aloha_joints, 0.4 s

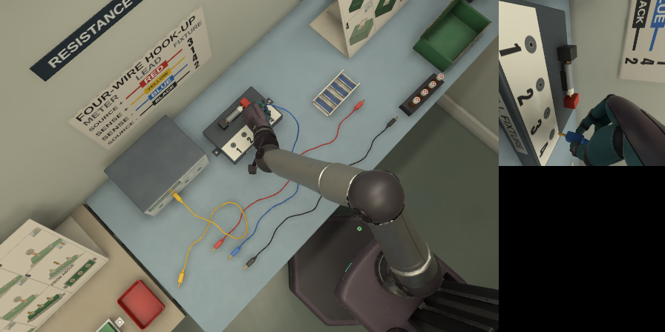R joints -3 42 3 97 72 -39 -108, 664 -92 87, 13 -76 -63, 99 14 4, 3, tips 16 33 125, 16 58 125, 7 45 63, -10 43 56, -22 42 51. Torso joints 677. Base. Camera 406 242 1160, 15 -16 -98, -72 -69 0
[-0.048, 0.740, 0.049, 1.689, 1.259, -0.680, -1.886, 0.03, 0.016, 0.033, 0.125, 0.016, 0.058, 0.125, 0.007, 0.045, 0.063, -0.010, 0.043, 0.056, -0.022, 0.042, 0.051, 0.677, 0.000, 0.000, 0.000]

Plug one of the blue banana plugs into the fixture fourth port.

[-0.053, 0.756, 0.048, 1.669, 1.306, -0.680, -1.952, 0.00, 0.017, 0.040, 0.123, 0.017, 0.051, 0.123, 0.007, 0.045, 0.063, -0.010, 0.043, 0.057, -0.021, 0.042, 0.051, 0.677, 0.000, 0.000, 0.000]
